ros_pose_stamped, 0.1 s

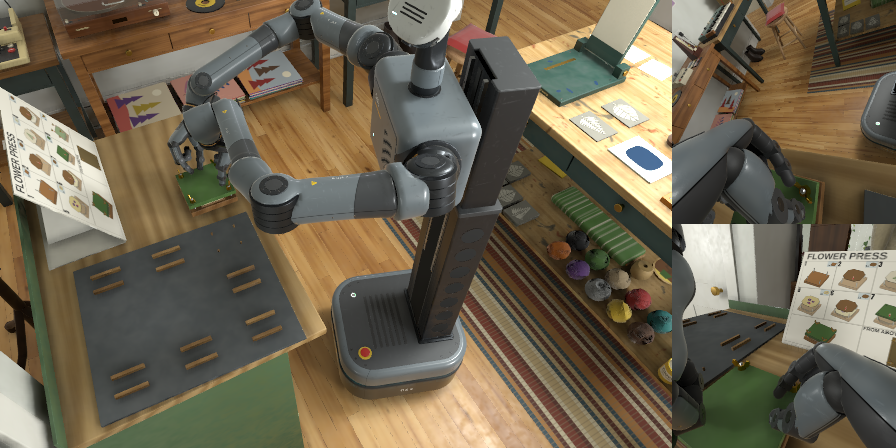R 598 -202 62, -20 54 -81, 88 46 9, 3, tips 17 32 124, 25 61 125, 6 44 75, -13 40 67. L 502 -140 79, 17 22 -96, 43 86 27, 12, tips 16 -15 124, 23 -42 115, 6 -44 75, -13 -40 67. Base. Camera 364 831 1046, -10 -62 -78, -99 15 0
right_pose: {position: {x: 0.5979, y: -0.2018, z: 0.0619}, orientation: {x: -0.481, y: -0.822, z: -0.193, w: 0.236}}
right_gripper: {position: 0.0033}
right_thumb: {thumb_x: 0.0171, thumb_y: 0.0324, thumb_z: 0.1236}
right_index: {index_x: 0.0247, index_y: 0.0608, index_z: 0.1248}
right_middle: {middle_x: 0.0056, middle_y: 0.0436, middle_z: 0.0746}
right_ring: {ring_x: -0.0131, ring_y: 0.0400, ring_z: 0.0669}
left_pose: {position: {x: 0.5024, y: -0.1396, z: 0.0794}, orientation: {x: 0.229, y: 0.963, z: 0.128, w: 0.058}}
left_gripper: {position: 0.0119}
left_thumb: {thumb_x: 0.0163, thumb_y: -0.0147, thumb_z: 0.1236}
left_index: {index_x: 0.0233, index_y: -0.0423, index_z: 0.1154}
left_middle: {middle_x: 0.0056, middle_y: -0.0439, middle_z: 0.0750}
left_ring: {ring_x: -0.0131, ring_y: -0.0404, ring_z: 0.0666}
base: {forward: 0.0000, left: 0.0000, turn_left: 0.000}

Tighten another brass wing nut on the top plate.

right_pose: {position: {x: 0.5956, y: -0.2023, z: 0.0432}, orientation: {x: -0.479, y: -0.823, z: -0.190, w: 0.237}}
right_gripper: {position: 0.0158}
right_thumb: {thumb_x: 0.0051, thumb_y: 0.0194, thumb_z: 0.1235}
right_index: {index_x: 0.0246, index_y: 0.0607, index_z: 0.1248}
right_middle: {middle_x: 0.0056, middle_y: 0.0437, middle_z: 0.0746}
right_ring: {ring_x: -0.0131, ring_y: 0.0400, ring_z: 0.0670}
left_pose: {position: {x: 0.5127, y: -0.1407, z: 0.0773}, orientation: {x: 0.006, y: 0.990, z: 0.138, w: 0.028}}
left_gripper: {position: 0.0123}
left_thumb: {thumb_x: 0.0159, thumb_y: -0.0141, thumb_z: 0.1236}
left_index: {index_x: 0.0230, index_y: -0.0423, index_z: 0.1149}
left_middle: {middle_x: 0.0056, middle_y: -0.0439, middle_z: 0.0754}
left_ring: {ring_x: -0.0132, ring_y: -0.0397, ring_z: 0.0663}
